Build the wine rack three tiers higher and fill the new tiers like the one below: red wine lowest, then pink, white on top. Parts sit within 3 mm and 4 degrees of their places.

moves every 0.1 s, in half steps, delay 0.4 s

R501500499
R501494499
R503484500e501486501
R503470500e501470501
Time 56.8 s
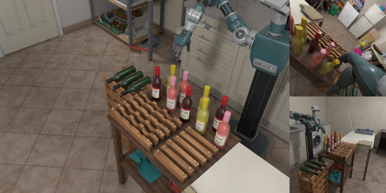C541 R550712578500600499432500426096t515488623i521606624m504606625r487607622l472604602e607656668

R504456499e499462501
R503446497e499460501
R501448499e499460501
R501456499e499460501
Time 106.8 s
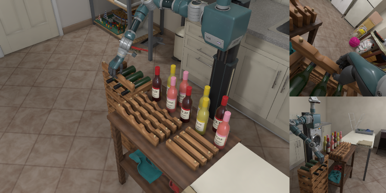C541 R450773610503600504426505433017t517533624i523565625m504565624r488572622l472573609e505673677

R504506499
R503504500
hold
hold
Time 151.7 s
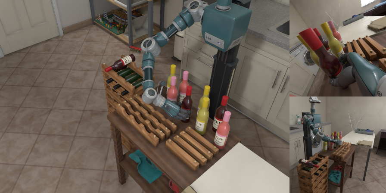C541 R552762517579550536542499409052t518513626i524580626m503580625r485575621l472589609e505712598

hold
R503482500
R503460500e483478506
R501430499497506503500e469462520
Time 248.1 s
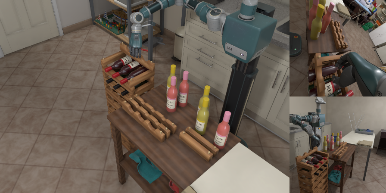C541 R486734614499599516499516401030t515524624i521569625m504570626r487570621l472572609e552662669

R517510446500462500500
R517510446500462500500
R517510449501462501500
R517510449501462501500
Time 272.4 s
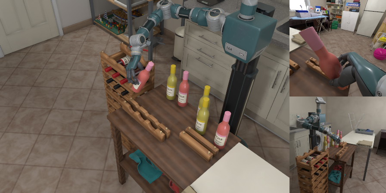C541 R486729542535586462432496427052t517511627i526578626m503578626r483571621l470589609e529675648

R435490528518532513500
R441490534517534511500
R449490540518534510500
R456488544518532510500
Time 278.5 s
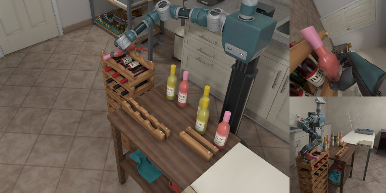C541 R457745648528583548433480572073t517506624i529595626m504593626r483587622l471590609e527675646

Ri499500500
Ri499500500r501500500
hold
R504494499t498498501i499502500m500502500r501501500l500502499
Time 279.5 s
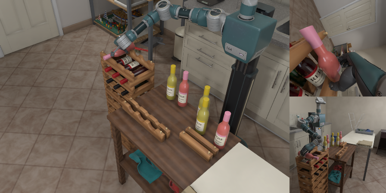C541 R458744647528583548433480572071t516504624i521590626m504589625r488590622l473590609e528675647

R507472434487468510500
R505476432484468510500
R505482432483468509500
R504484434482466507500
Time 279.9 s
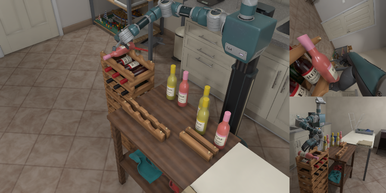C541 R459733642522585547428481567073t515503625i521591626m504591625r487592622l472593608e531672651

R504484434483466506500
R505484435483468506500
R504488434482466504500
R503488435480466503500
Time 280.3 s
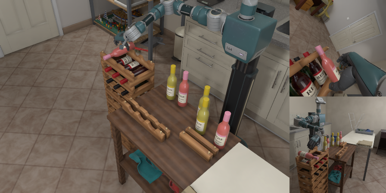C541 R459728627504591541416481550073t515503625i521591626m504591625r487592622l472593608e534670655

R501488436480468503500
R501488436480468503500
R501490436482466501500
R504490436480466500500
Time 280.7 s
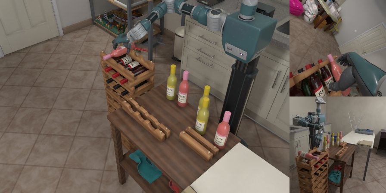C541 R459725612492595529406483530073t515503625i521591626m504591625r487592622l472593608e537669657

R504490439480466497500
R507490442480468497500
R510490445482468496500
R513490448482466496500
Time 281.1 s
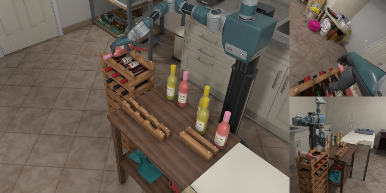C541 R458723597485598512402484508073t515503625i521591626m504591625r487592622l472593608e538669658

R513490450482466496500
R514490452483468494500
R518490453483468492500
R521492456484466490500
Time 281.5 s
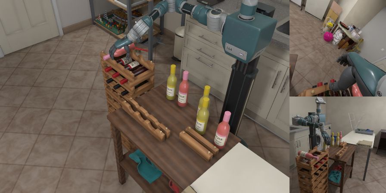C541 R459722584487599495402486485073t515503625i521591626m504591625r487592622l472593608e538668658

R524492459484466490500
R525490460484466490500
R528490463486466489500
R531490466486466486500
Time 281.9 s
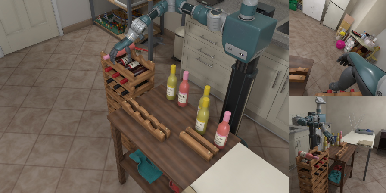C541 R462720573495598479408487463073t515503625i521591626m504591625r487592622l472593608e538668658

R535492467486466486500
R537492469487466487500
R540490472489466486500
R541490473490466484500
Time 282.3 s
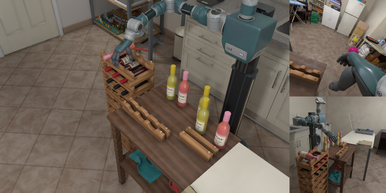C541 R467718564509595469419489442073t515503625i521591626m504591625r487592622l472593608e536669656

R545490477491466483500e480502480
R548490480491466483500e482500479
R548490483493468484500
R551494483494468483500
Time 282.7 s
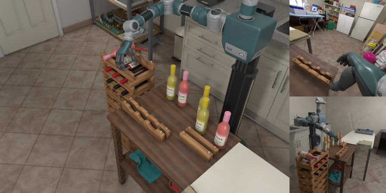C541 R475716557527590465435490425073t515503625i521591626m504591625r487592622l472593608e533670653

R554492486496466482500
R558492487496466482500
R561492490499466482500
R564492493499466482500
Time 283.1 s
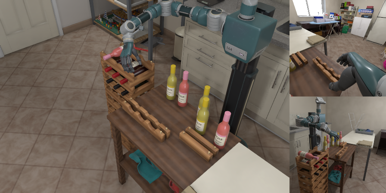C541 R485714553545583469455491411073t515503625i521591626m504591625r487592622l472593608e529671649

R565492497499466482500
R568492497501466482500
R569492496503468483500
R569494496503468483500
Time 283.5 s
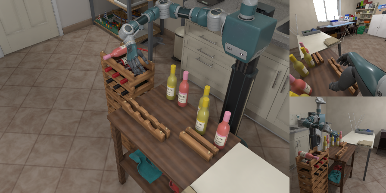C541 R497712551563575480477493403073t515503625i521591626m504591625r487592622l472593608e526673644

R571494497504466482500
R569494496504466482500e484504470
R569494496506466483500
R571494497507466484500
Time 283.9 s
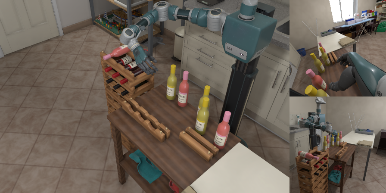C541 R511711550575566498502495400073t515503625i521591626m504591625r487592622l472593608e523674639

R572498496508466483500
R572500496510468484500
R571500497510468484500
R568500497511468486500
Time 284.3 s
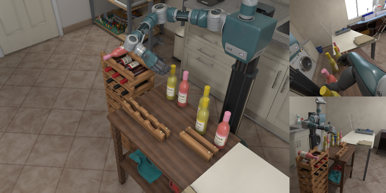C541 R526709550581556520526496404073t515503625i521591626m504591625r487592622l472593608e520676633

R562504497510472487500
R554510497508476491500
R535518498506484494500
R521524499503492497500e497508483
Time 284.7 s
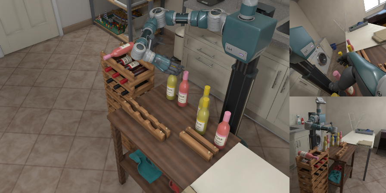C541 R541709551579544543549498413073t515503625i521591626m504591625r487592622l472593608e517679626

R508518500
hold
R503500500
hold
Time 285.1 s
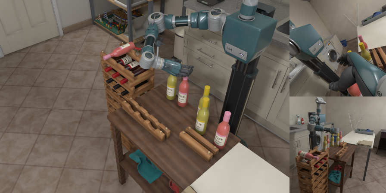C541 R552710551572535560564499423073t515503625i521591626m504591625r487592622l472593608e515683618

hold
hold
hold
R503500500
hold
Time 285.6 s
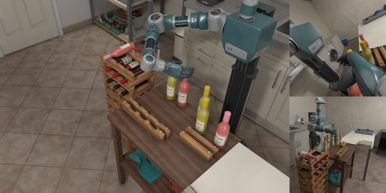C541 R552713551572534560564499424073t515503625i521591626m504591625r487592622l472593608e515683617

hold
R503518500
R503542500
R503566500
R503582500
R504598499e504536479
R503608500e506540472
R503610500e508544469
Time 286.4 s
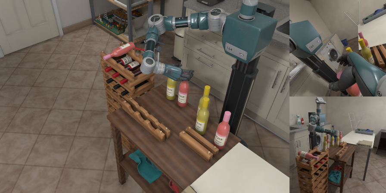C541 R552719551572534560564499424073t515503625i521591626m504591625r487592622l472593608e515685617

R504606501e511546469
R504588501e511540472
R503568500
R503546500
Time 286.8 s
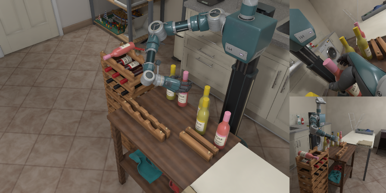C541 R552741551572534560564499423073t515503625i521591626m504591625r487592622l472593608e516693612

R503532500
R503520500
R503514500
hold
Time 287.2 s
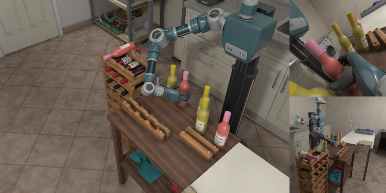C541 R552759550572534560564499423073t515503625i521591626m504591625r487592622l472593608e518702606

hold
hold
hold
hold
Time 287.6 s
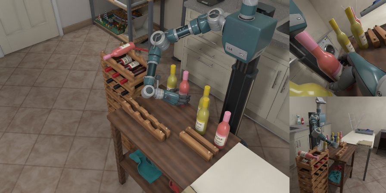C541 R552763551572534560564499423073t515503625i521591626m504591625r487592622l472593608e520705604

Rt502514500i500486500m500487500r500485500
Rt504530500i501487501m499491502r498487501
Rt503532498i502483499m500484497r498483499
Rt503534494i502483498m500484496r499484497
Rt502534494i502483498m500484497r499484497
Rt501535494r499484496
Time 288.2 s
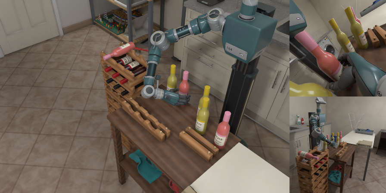C541 R552763551572535560564499423068t515505625i521588626m504588625r487588622l472593608e520705604

Rt500536494i501487499m501488498r499484496
Rm501490498r500484496
Rt499538493m501491498
hold
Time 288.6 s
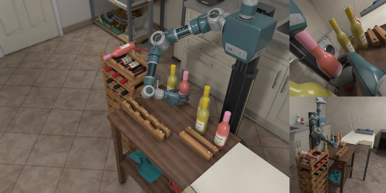C541 R552763551572535560564499423052t518513626i524580626m503580625r485577622l472593608e520705604

hold
R503482500
R504460499500502500500
R503434497497508503500
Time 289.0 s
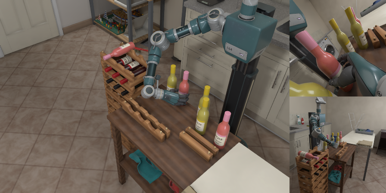C541 R552763551572535560564499423052t519511627i525578626m503578625r483574621l470592608e520705604

R500416497496514507500e487450552
R494406497496522513500e490438566
R490404496496530516500e497436574
R484406496494534517500
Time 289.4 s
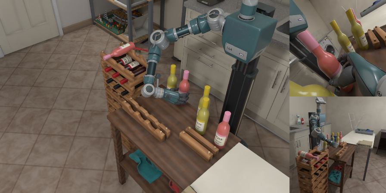C541 R552760551572535560564499423052t518511627i525579626m503578625r482574621l470592608e519703606

R479414493496534518500
R472422492497534520500
R466430489497532520500
R462438487500534520500
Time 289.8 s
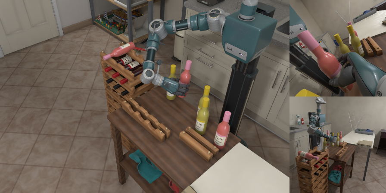C541 R551741550577543547551501414052t518511627i526579626m503578625r482574621l470592608e518691620

R458446486501534518500
R452454486503534520500
R448460485504532518500
R443468483507532518500
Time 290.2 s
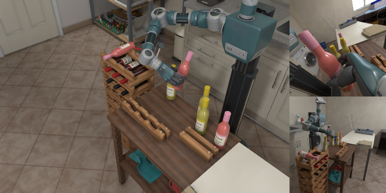C541 R545725547579556525528504404052t518511627i526579626m503578625r482574621l470592608e521680634

R439474482507534518500
R435480480509534520500
R432486480510532518500e496486496
R432488483511532517500e496484496
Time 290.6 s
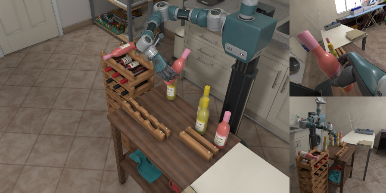C541 R534716544575566507502508400052t518511627i526579626m503578625r482574621l470592608e524675641

R435490489513534518500
R441490497514534517500
R446490503514534514500
R451490510514534514500
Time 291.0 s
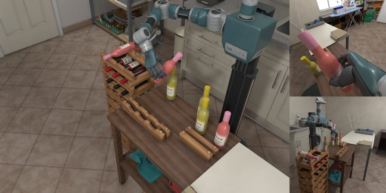C541 R519713539565576494476514404052t518511627i526579627m503578625r482574621l470592608e524672641

R456492518516532513500
R460490526517532511500
R465490533517534511500
R469490540517534508500
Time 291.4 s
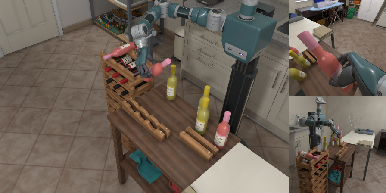C541 R505712538554583488451519415052t518511627i526579627m503578625r482574621l470592608e524669641

R473492547518534507500
R478490554518534507500
R480490559518534507500
R486492565518534504500
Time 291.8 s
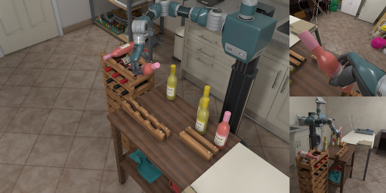C541 R495711543543589486430523432052t519511627i526579627m503578625r482574621l470592608e525668643

R490492572520534503500
R495490579518532501500
R497492582518532501500
R500494585518534499500
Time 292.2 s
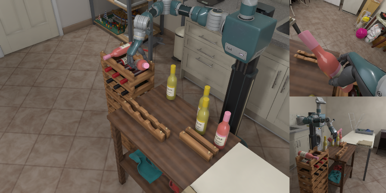C541 R489711555535593488414527456052t519511627i526579627m503578625r482573621l470592608e528667647

R500496585520534497500
R500500585520534494500
R500504582520534494500
R502510578518534493500
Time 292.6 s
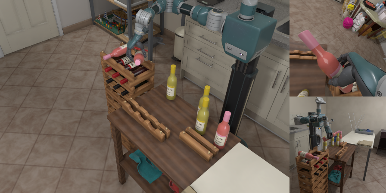C541 R487710572532595493406530483052t520512627i526579627m503578625r482573621l470592608e533667654

R500516574517532491500
R500524568517532491500
R499530564517534491500
R500540557516534490500
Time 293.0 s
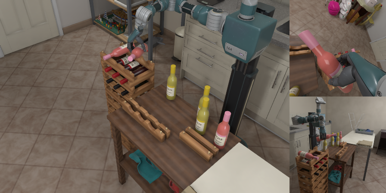C541 R486711591534594498407534513052t520512627i526580627m503578625r482573621l470592608e538667659

R500548548514532489500
R499556535513530487500
R499560524511526489500
R501554513507518493500
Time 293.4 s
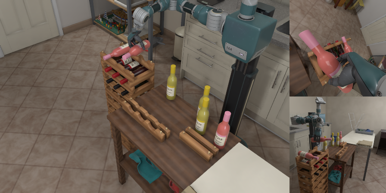C541 R486717606540592500416536540052t521512627i526580627m503578625r482573621l470592608e541667661

R503542506503510497500
R503520503501504499500
R503502500
hold
